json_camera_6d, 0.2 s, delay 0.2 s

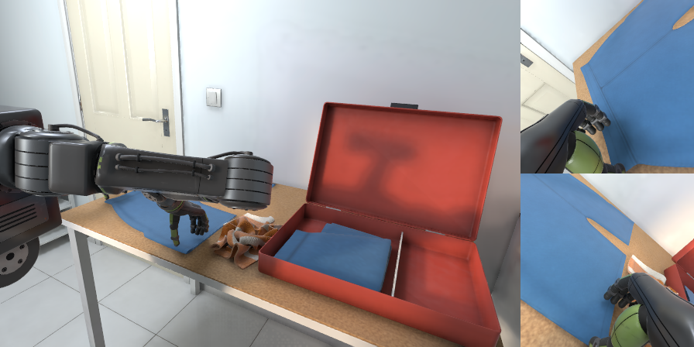R -216 180 882, -4 94 33, 47 -28 84, 59, tips 15 10 125, 21 84 126, 4 84 125, -12 85 122, -28 87 109. L -549 73 1153, -4 94 33, -47 27 -84, 59, tips 15 -10 124, 20 -84 126, 4 -84 125, -12 -85 121, -28 -87 109. Base. Camera 501, 4 -94 -33
{"right": {"position": [-0.216, 0.180, 0.882], "rotation": [-0.883, -0.191, 0.430, 0.468, -0.276, 0.839], "gripper": 0.059, "thumb": [0.015, 0.010, 0.125], "index": [0.021, 0.084, 0.126], "middle": [0.004, 0.084, 0.125], "ring": [-0.012, 0.085, 0.122], "little": [-0.028, 0.087, 0.109]}, "left": {"position": [-0.549, 0.073, 1.153], "rotation": [0.880, 0.186, -0.437, -0.474, 0.272, -0.837], "gripper": 0.059, "thumb": [0.015, -0.010, 0.124], "index": [0.020, -0.084, 0.126], "middle": [0.004, -0.084, 0.125], "ring": [-0.012, -0.085, 0.121], "little": [-0.028, -0.087, 0.109]}, "base": [0.000, 0.000, 0.000]}

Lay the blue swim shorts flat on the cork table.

{"right": {"position": [-0.216, 0.199, 0.889], "rotation": [-0.882, -0.191, 0.431, 0.469, -0.276, 0.839], "gripper": 0.059, "thumb": [0.015, 0.010, 0.124], "index": [0.021, 0.084, 0.126], "middle": [0.004, 0.084, 0.125], "ring": [-0.012, 0.085, 0.122], "little": [-0.028, 0.087, 0.109]}, "left": {"position": [-0.549, 0.093, 1.158], "rotation": [0.880, 0.185, -0.438, -0.474, 0.273, -0.837], "gripper": 0.060, "thumb": [0.015, -0.009, 0.124], "index": [0.021, -0.084, 0.126], "middle": [0.004, -0.084, 0.125], "ring": [-0.012, -0.084, 0.121], "little": [-0.028, -0.087, 0.109]}, "base": [0.000, 0.000, 0.000]}
